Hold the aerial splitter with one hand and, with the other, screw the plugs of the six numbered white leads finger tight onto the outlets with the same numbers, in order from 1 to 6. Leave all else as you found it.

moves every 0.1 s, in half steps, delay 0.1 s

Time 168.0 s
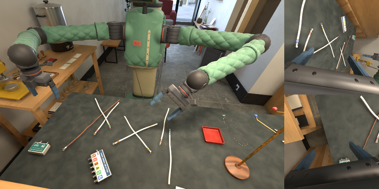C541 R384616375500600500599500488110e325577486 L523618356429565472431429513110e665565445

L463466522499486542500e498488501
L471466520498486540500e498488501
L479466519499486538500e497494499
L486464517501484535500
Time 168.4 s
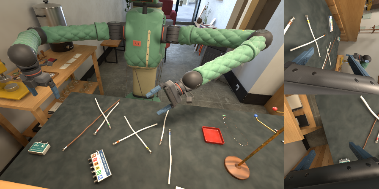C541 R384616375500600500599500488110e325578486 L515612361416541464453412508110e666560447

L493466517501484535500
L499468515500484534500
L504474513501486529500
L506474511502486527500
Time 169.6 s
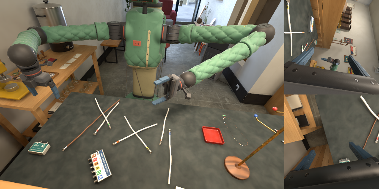C541 R384616375500600500599500488110e325578486 L517599365418500443500400500110e668555451

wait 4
L501496504
hold
L501496504
hold
hold
hold
R501498497498500501500
R501500489494500502500
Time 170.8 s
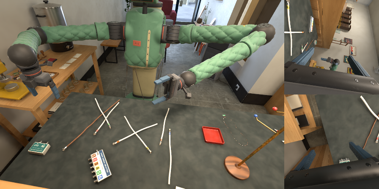C541 R384616375500600500599500488110e325578486 L517599365418500443500400500110e668554451

R502502480490498503500
R504502472489496506500
R505504463485496507500
R504504453482496508500
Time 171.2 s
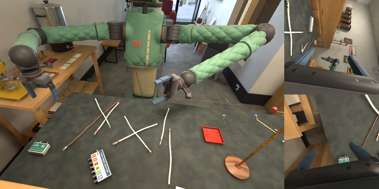C541 R384617371498600495599502489110e326578485 L517599365418500443500400500110e668554451

R505504444478494509500
R507502437472492511500e516502472
R509502430470488512500e521502466
R511498421467486515500e521504466
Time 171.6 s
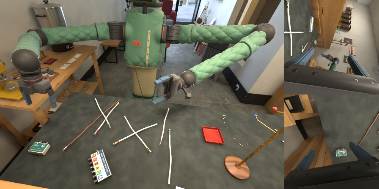C541 R385619361493598483600506492110e328579481 L517599365418500443500400500110e668554451

R516496413464484518500 L501498504
R519486408462482518500
R525486408460478519500
R532478404457474522500e532512454
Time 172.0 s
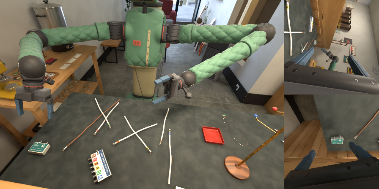C541 R388619342485589457599517501110e332579475 L517599366418500443500400500110e668554451

R541472403455472525500e532508456 Le496510493
R549462405454470527500e534510454 Le495508491
R562456405453464530500e537512452 Le494506489
R573452412453460532500e537514452
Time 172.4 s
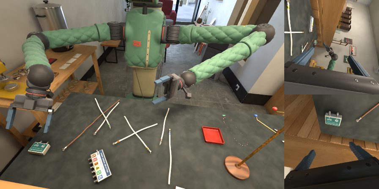C541 R396614321483569430593535512110e337580467 L517599366418500443500400500110e668555452

R585446416452458534500e543514449
R597436421449454537500e543512451
R612434429449448539500e548506447
R617432440453446542500e549500449
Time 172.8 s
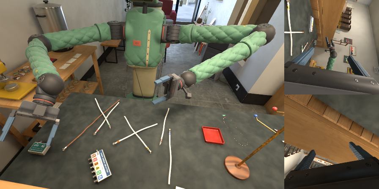C541 R412604303494539408576561521110e344582459 L517599366418500443500400500110e668555451

R622434455455446544500e549498451
R626444468458444545500e550498453
R630456480461442548500e554492451
R626470494464444551500e554492453 Le490500488
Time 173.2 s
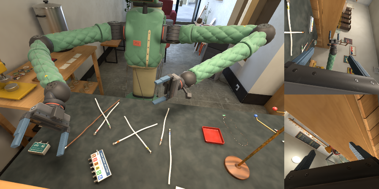C541 R437592293523512403544587521110e353579450 L518599366418500443500400500110e668555451

R625488504468444552500e556492453
R620504514471442555500
R610522522476444558500
R594538527481448559500e555492462
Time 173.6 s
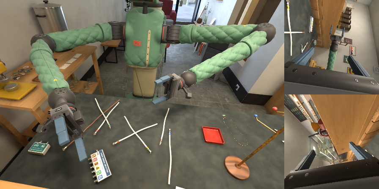C541 R463589292557506418502600509110e362575443 L518599366418500443500400500110e668554451

R582548528484448562500e559494460
R564564530488450562500e561494460
R548566531490454562500e556496465
R531568530494458561500e558494465 L497496503
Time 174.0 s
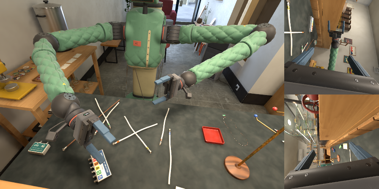C541 R480600297576527441460591490110e371571437 L518599365418500443500400500110e668554451

R512572525497462562500e557498467
R498568521498466561500e559498467
R485564519502470558500e557496469
R474554517502472554500e554496472
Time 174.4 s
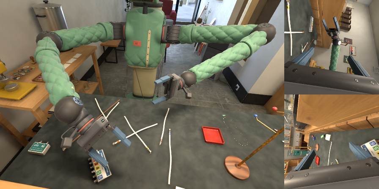C541 R484615302571558460430566472110e379568432 L517599366418500443500400500110e668554451

R467546515504476551500e552500473
R460540513504480551500e549502476
R457530509504484547500e549500476
R454522506506486544500e551502475
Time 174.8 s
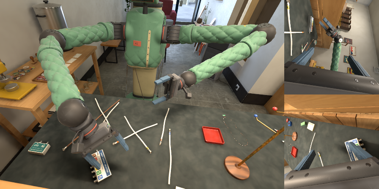C541 R478626304550582473417538459110e386564429 L517599365418500443500400500110e668553451

R456516506506488540500e548504479
R459510504505490536500e546506479
R461506504503492530500e539504483
R468502504504494526500e537510484
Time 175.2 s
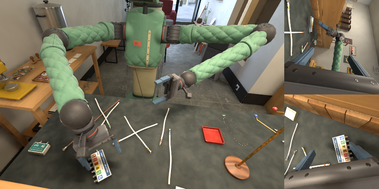C541 R469631305527594480413515453110e392562427 L518599365418500443500400500110e668554451

R472500505503496522500
R478498503503498516500
R482496502502498512500
hold
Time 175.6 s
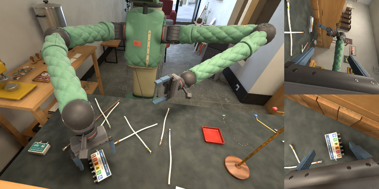C541 R464632305513598483414502450110e395560426 L517599366418500443500400500110e668554451

R497496503
hold
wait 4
R497494505
R497492505
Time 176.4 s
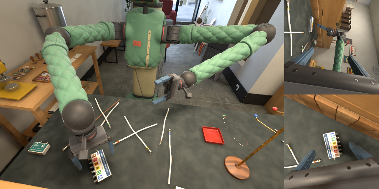C541 R463631305510598483414500449110e396559426 L518599365418500443500400500110e668554451

hold
hold
hold
R498516501500500500476
R497536499
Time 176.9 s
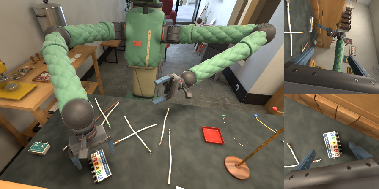C541 R463631305510598483414500449110e395559426 L518599366418500443500400500110e668554451

R499556498
R499562498
R500560500
R498548501
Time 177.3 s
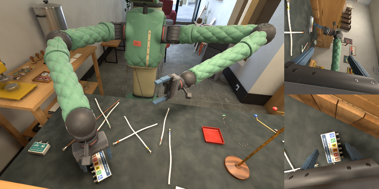C541 R463641305510598483414500449086e396565424 L517599365418500443500400500110e668554451

R499534503
R497524503
R497512503
hold
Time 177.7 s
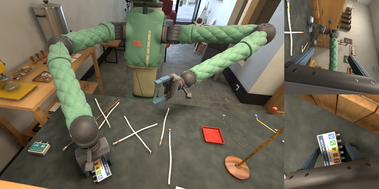C541 R463650304510598483414500449086e397569424 L518599366418500443500400500110e668553451

hold
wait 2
R499496503500500500460
R499496503500500500460
R499496503500500500460
